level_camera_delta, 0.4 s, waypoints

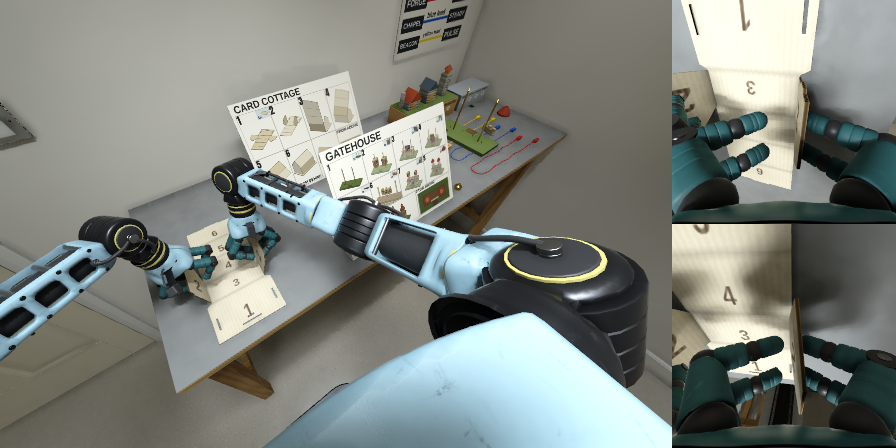R -210 567 345, 2 95 -32, 85 15 51, 11, tips 19 -8 109, 19 20 109, -19 22 109, -19 -9 109. L -323 557 278, 20 97 14, -80 24 -55, 29, tips 19 23 109, 19 -22 109, -19 -22 109, -19 23 110. Base. Camera 610, 0 78 62, 100 0 0

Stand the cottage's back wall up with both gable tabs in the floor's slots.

R499501499500499499493t500504498i500495497m500495497r500505497 L505500503501499499501t500500500i500499500m500499500r500500500 B500500500
